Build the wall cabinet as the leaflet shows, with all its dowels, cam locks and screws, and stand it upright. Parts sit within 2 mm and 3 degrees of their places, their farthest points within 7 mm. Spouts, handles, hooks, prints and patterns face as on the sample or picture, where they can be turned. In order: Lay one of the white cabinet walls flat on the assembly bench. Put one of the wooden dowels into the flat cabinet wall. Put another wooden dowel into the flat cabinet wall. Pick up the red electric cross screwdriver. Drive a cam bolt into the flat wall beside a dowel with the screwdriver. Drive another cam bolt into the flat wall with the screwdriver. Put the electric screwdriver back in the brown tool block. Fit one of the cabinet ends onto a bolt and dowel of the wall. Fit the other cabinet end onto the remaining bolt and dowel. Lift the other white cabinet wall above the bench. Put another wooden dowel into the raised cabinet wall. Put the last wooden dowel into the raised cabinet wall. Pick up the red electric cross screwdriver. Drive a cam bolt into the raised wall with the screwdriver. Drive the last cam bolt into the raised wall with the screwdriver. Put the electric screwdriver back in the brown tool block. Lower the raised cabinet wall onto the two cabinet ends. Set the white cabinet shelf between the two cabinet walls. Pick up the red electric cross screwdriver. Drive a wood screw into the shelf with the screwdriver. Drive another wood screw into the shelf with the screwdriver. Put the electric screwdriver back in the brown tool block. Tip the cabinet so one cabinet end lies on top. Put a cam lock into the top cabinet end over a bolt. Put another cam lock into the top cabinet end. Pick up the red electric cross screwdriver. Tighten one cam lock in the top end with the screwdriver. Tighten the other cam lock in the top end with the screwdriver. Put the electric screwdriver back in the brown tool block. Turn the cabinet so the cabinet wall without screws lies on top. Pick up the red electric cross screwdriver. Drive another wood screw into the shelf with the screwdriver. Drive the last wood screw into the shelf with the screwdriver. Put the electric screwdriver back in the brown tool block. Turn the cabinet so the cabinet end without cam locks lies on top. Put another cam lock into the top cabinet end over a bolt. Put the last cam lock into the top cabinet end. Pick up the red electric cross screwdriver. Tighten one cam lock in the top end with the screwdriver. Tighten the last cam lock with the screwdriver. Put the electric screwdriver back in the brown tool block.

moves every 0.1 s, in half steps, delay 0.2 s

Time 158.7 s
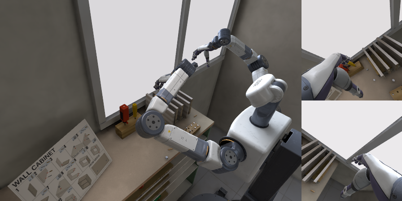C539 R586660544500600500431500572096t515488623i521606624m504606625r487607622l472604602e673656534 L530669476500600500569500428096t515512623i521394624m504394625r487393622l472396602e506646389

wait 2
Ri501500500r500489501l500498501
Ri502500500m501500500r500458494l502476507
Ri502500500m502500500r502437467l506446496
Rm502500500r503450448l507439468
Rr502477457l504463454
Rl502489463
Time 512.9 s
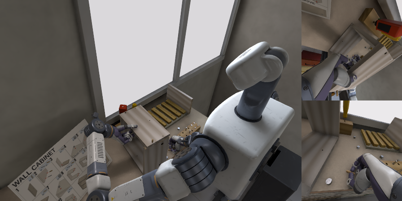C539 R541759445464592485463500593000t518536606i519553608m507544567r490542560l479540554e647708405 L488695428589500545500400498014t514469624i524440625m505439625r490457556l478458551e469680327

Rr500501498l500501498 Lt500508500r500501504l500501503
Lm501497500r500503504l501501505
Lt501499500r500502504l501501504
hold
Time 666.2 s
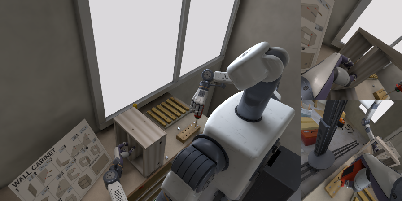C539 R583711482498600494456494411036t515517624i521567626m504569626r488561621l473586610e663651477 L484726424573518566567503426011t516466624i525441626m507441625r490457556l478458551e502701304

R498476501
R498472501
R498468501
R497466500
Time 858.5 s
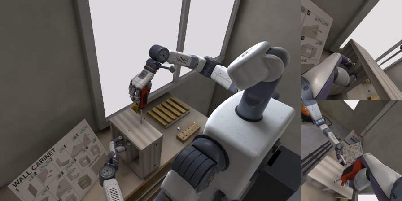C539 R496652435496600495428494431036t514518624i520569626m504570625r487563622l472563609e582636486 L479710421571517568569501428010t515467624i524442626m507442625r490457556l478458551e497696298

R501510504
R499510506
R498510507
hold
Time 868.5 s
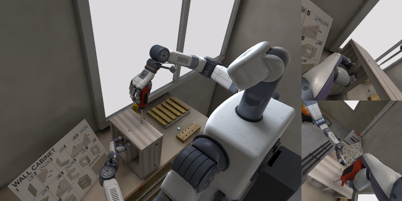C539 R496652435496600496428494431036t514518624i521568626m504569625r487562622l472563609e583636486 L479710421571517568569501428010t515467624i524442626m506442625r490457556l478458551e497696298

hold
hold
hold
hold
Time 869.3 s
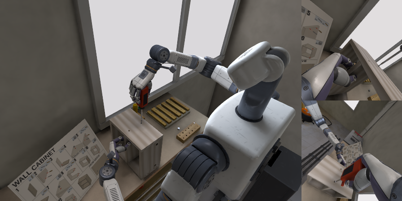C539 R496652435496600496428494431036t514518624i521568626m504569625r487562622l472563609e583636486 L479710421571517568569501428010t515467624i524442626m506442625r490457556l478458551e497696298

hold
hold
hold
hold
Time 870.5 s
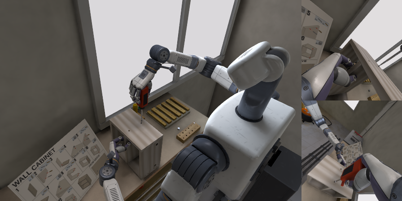C539 R496652435496600495428494431036t514518624i521568626m505569625r487562622l472563609e583636486 L479710421571517568569501428010t515467624i524442626m506442625r490457556l478458551e497696298

hold
hold
R496510501
R494506499
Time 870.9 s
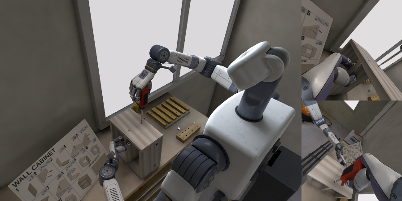C539 R496652435496600495428494431036t514518624i521568626m505569625r487562622l472563609e583636486 L479710421571517568569501428010t515467624i524442626m506442625r490457556l478458551e497696298

R494502499
R497498500
R497494500
R497492500
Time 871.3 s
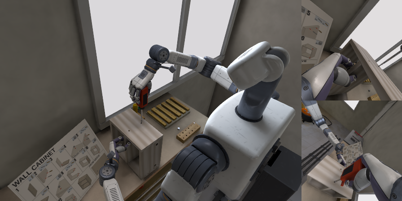C539 R496652435496600496428494431036t514518624i521568626m505569625r487562622l472563609e582636486 L479710421571517568569501428010t515467624i524442626m506442625r490457556l478458551e497696298

hold
hold
hold
Lt493478491m499512494
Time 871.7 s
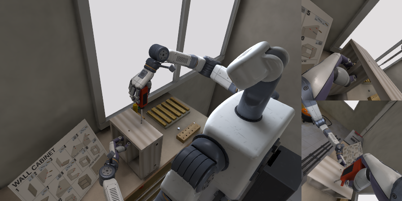C539 R496651435496600495428494431036t514518624i521568626m505569625r487562622l472563609e582635486 L479710421571517568569501427010t515467624i524442625m506442625r490457556l478458551e497696298

L500512500
hold
hold
hold
L498512501
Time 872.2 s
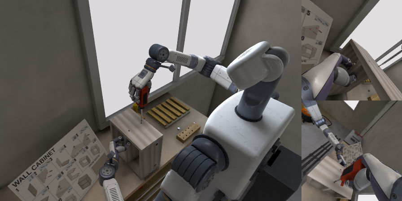C539 R496651435496600495428494431036t514518624i521568626m505569625r487562622l472563609e582635486 L479710421571517568569501427010t515467624i524442625m506442625r490457556l478458551e497696298

hold
hold
L498512501
hold
hold
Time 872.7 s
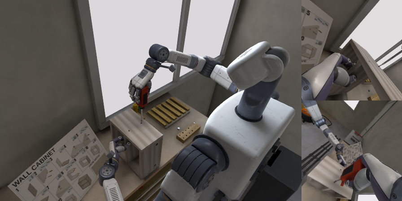C539 R496651435496600495428494431036t514518624i521568626m505569625r487562622l472563609e582635486 L479710421572517568569501427010t515467624i524442625m506442625r490457556l478458551e497696298

hold
R498504504
R498508507
R498510507
R498506504
R500506503
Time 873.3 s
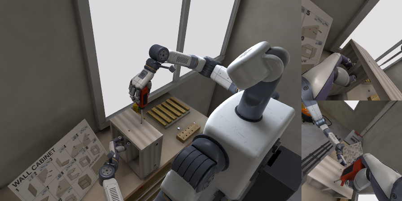C539 R496652435496600495428494431036t514518624i521568626m505569625r487562622l472563609e582636486 L479710421572517568569500427010t515468624i524442625m506442625r490457556l478458551e497696298

R500506503
R498508504
hold
R497510503
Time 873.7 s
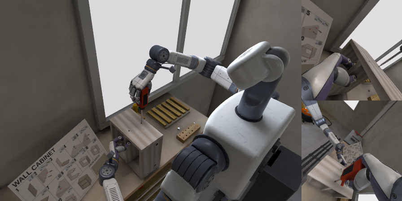C539 R496653435496600495428494431036t514518624i521568626m505570625r487562622l472563609e583637486 L479710421572517568569501427010t515467624i524442625m506442625r490457556l478458551e497696298

hold
hold
hold
R498512504
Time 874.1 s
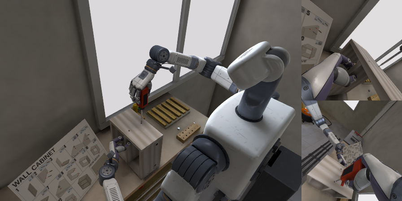C539 R496653435496600495428494431036t514518624i521568626m505570625r487562622l472563609e583637486 L479710421572517568569501427010t515467624i524442625m506442625r490457556l478458551e497696298

R498514504e504500502
R498516504e504500502
R498518504e504500502
R497520505
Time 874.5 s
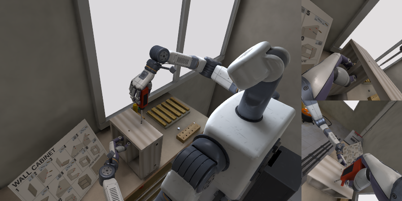C539 R496653435496600495428493431036t514518624i521568626m505570625r487562622l472563609e583637486 L479710421571517568569501427010t515467624i524442625m506442625r490457556l478458551e497696298

R498520507
hold
R497520505
R497520505
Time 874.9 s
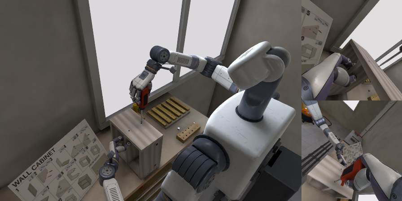C539 R497653436495600495428493431036t514518624i521568626m505570625r487562622l472563609e584636487 L479710421571517568569501427010t515467624i524442625m506442625r490457556l478458551e497696298

hold
R497520505
hold
hold
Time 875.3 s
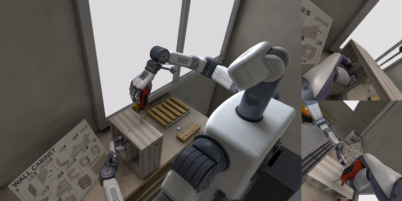C539 R497653436495600495428493431036t514518624i521568626m505570625r487562622l472563609e584637487 L479710421571517568569501427010t515467624i524442625m506442625r490457556l478458551e497696298

R498520504t505533491
hold
hold
R497520505
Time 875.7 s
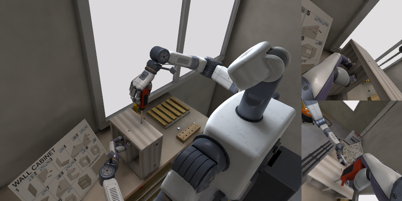C539 R497654435495600495428493431036t514518624i521568626m505570625r487562622l472563609e584637487 L479710421571517568569501427010t515467624i524442625m506442625r490457556l478458551e497696298

hold
R497520505502502496500
hold
hold
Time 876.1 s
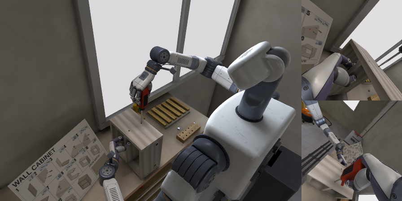C539 R497654435495600495428493431036t514518624i521568626m505570625r487562622l472563609e584637487 L479710421571517568569501427010t515467624i524442625m506442625r490457556l478458551e497696298

hold
hold
hold
R497520505
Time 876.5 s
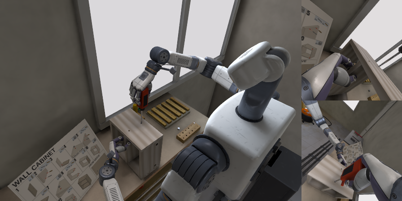C539 R497654435495600495428493431036t514518624i521568626m505570625r487562622l472563609e584637487 L479710421571517568569501427010t515467624i524442625m506442625r490457556l478458551e497696298

hold
hold
hold
hold
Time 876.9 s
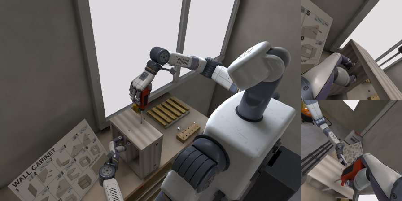C539 R497654435495600495428493431036t514518624i521568626m505570625r487562622l472563609e584637487 L479710421571517568569501427010t515467624i524442625m506442625r490457556l478458551e497696298

hold
R498520504
hold
hold
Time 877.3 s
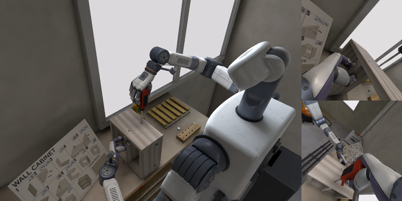C539 R497654435495600495428493431036t514518624i521568626m505570625r487562622l472563609e584637487 L479710421571517568569501427010t515467624i524442625m506442625r490457556l478458551e497696298

R497520505
hold
R497520505
hold
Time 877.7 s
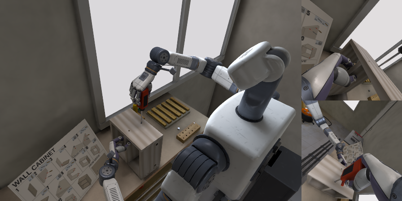C539 R497654435495600495428493431036t514518624i521568626m505570625r487562622l472563609e584637487 L479710421571517568569501427010t515467624i524442625m506442625r490457556l478458551e497696298

R497520505
hold
R497520505
hold
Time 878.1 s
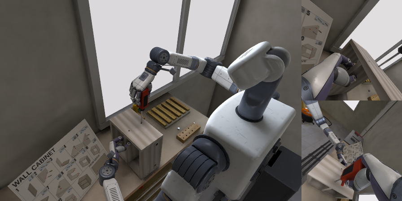C539 R497655435495600495428493431036t514518624i521568626m505570625r487562622l472563609e584637487 L479710421571517568569501427010t515467624i524442625m506442625r490457556l478458551e497696298

R497522505
hold
hold
Rt506533491
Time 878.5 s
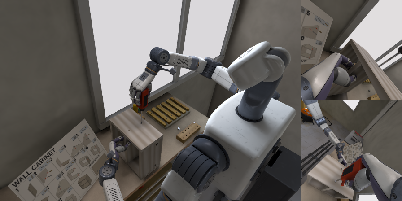C539 R497655435495600495428493431036t514518624i521568626m505570625r487562622l472563609e584637487 L479710421571517568569501427010t515467624i524442625m506442625r490457556l478458551e497696298

hold
hold
R497522505
hold
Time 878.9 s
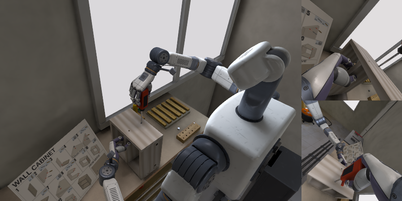C539 R496655435495600495428493431036t514518624i521568626m505570625r487562622l472563609e584637487 L479710421571517568569501427010t515467624i524442625m506442625r490457556l478458551e497696298

hold
hold
R497522505
hold
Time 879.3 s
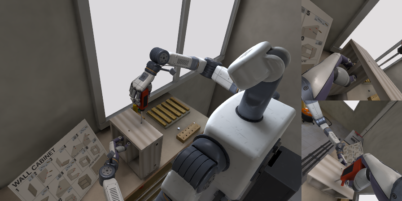C539 R496655435495600495428493431036t514518624i521568626m505570625r487562622l472563609e584638487 L479710421571517568569501427010t515467624i524442625m506442625r490457556l478458551e497696298

hold
R497522505
hold
hold
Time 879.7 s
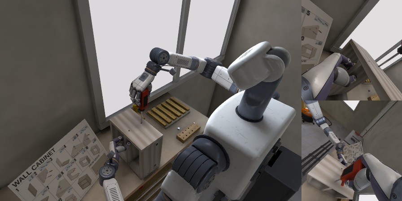C539 R496655435495600495428493431036t514518624i521568626m505570625r487562622l472563609e584638487 L479710421571517568569501427010t515467624i524442625m506442625r490457556l478458551e497696298

R497522505
hold
R497524505
hold
